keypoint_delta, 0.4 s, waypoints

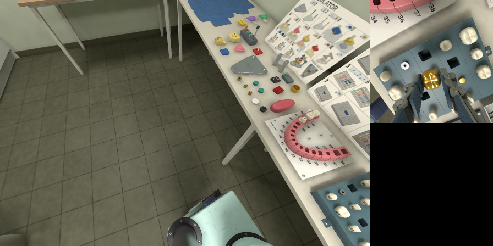R 602 493 34, 0 100 -1, 100 0 8, 30. Base. Camera 614, 0 87 49, 100 0 0

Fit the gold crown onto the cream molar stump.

R464499619508501519491501481 B500500500
